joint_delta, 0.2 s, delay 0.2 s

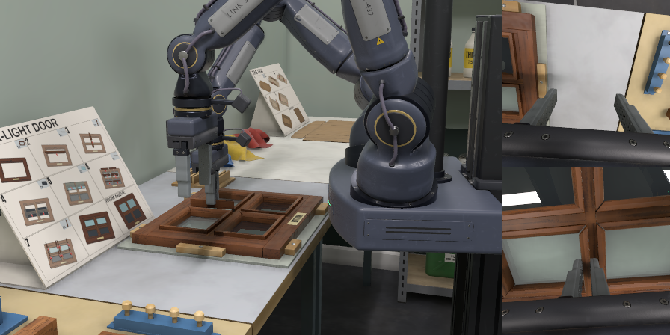R joints -6 50 11 103 -44 43 62, 446 -92 55, -3 -1 -100, 21 98 -2, 11. L joints -14 21 -21 110 -17 49 -7, 415 264 182, 0 0 -100, 21 98 0, 80. Torso joints 571. Base. Camera 200 1331 460, 11 -97 -22, -99 -11 -1

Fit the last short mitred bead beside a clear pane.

R507501502499503502493489 B500500500
